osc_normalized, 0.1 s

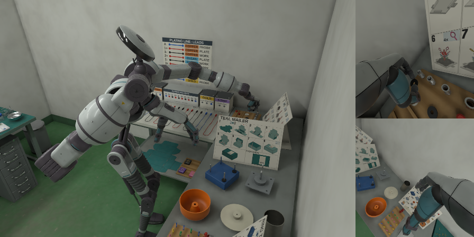R 348 -579 574, 1 0 -100, 100 0 1, 119, tips 21 -14 152, 30 130 154, 6 130 155. L 870 624 56, 0 0 -100, -77 -64 0, 10, tips 24 -36 133, 26 -78 135, 9 -54 83. Base. Camera 460 -1360 1127, -11 86 -51, 99 11 -3

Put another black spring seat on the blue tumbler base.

[0.000, 0.000, 0.000, 0.000, 0.000, 0.000, -1.00, 0.000, 0.000, 0.000, 0.000, 0.000, 0.000, 0.000, 0.000, 0.000, -0.010, -0.013, 0.144, 0.003, -0.005, -0.026, 1.00, 0.000, 0.000, 0.000, 0.005, 0.001, -0.006, 0.000, -0.006, -0.003, 0.000, 0.000, 0.000]
